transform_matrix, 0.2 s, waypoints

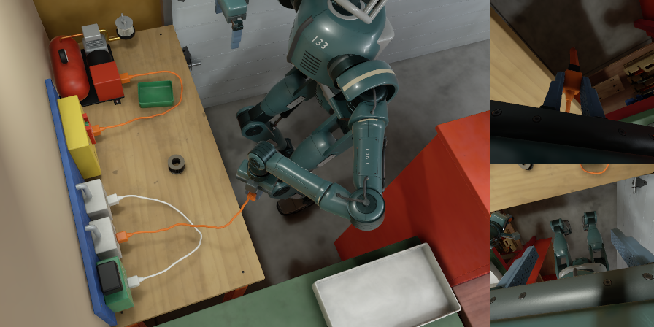R 351 -34 1180, 0 0 -100, 0 -100 0, 110. L 354 286 803, 4 10 -99, -68 73 5, 24. Base. Camera 684 731 2099, -24 -38 -90, -93 35 10
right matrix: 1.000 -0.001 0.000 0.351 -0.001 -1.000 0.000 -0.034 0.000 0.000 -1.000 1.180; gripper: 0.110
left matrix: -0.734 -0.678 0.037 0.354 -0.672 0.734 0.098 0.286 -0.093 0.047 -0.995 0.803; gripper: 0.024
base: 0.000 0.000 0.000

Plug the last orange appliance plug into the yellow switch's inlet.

right matrix: 1.000 -0.001 0.000 0.351 -0.001 -1.000 0.001 -0.034 0.000 -0.001 -1.000 1.180
left matrix: -0.616 -0.788 -0.021 0.371 -0.787 0.614 0.051 0.270 -0.027 0.049 -0.998 0.837; gripper: 0.001
